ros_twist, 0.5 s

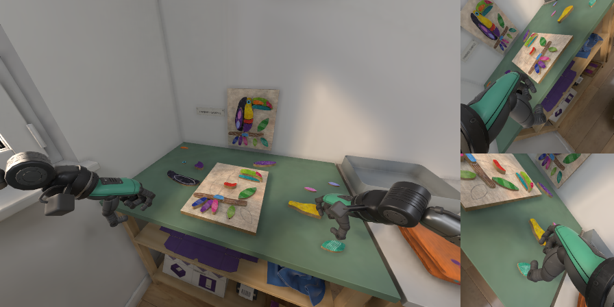R 476 -271 880, 0 0 -100, 99 13 0, 26, tips 17 19 107, 16 76 107, 6 44 74, -10 41 66, -21 39 60. L 436 268 946, -1 0 -100, -77 64 1, 17, tips 17 -25 106, 17 -69 108, 6 -43 74, -10 -40 66, -21 -39 60. Base. Camera 166 1 1288, 88 4 -48, 4 -100 -1

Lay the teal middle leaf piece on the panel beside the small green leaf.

right_twist: {linear: {x: 0.000, y: -0.001, z: 0.000}, angular: {x: 0.00, y: 0.00, z: 0.00}}
right_gripper: {position: 0.026}
right_thumb: {thumb_x: 0.000, thumb_y: 0.000, thumb_z: 0.000}
right_index: {index_x: 0.000, index_y: 0.000, index_z: 0.000}
right_middle: {middle_x: 0.000, middle_y: 0.000, middle_z: 0.000}
right_ring: {ring_x: 0.000, ring_y: 0.000, ring_z: 0.000}
right_little: {little_x: 0.000, little_y: 0.000, little_z: 0.000}
left_twist: {linear: {x: 0.000, y: 0.000, z: 0.000}, angular: {x: 0.00, y: 0.00, z: 0.00}}
left_gripper: {position: 0.017}
left_thumb: {thumb_x: 0.000, thumb_y: 0.000, thumb_z: 0.000}
left_index: {index_x: 0.000, index_y: 0.000, index_z: 0.000}
left_middle: {middle_x: 0.000, middle_y: 0.000, middle_z: 0.000}
left_ring: {ring_x: 0.000, ring_y: 0.000, ring_z: 0.000}
left_little: {little_x: 0.000, little_y: 0.000, little_z: 0.000}
cmd_vel: {linear: {x: -0.020, y: -0.043}, angular: {z: -0.073}}
